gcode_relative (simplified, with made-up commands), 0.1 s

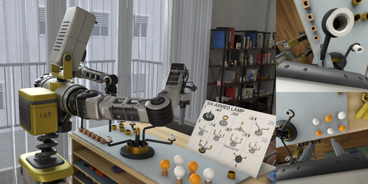R 390 -350 267, 0 0 -100, 3 -100 0, 60. L 382 138 162, -2 -1 -100, 90 -44 -1, 11. Base. Camera -500 -1215 613, 61 77 -18, 79 -62 3

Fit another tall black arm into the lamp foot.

T2 G91 G1 X3.2 Y-21.2 Z2.5 A0.3 B0.0 C7.8 S0.3
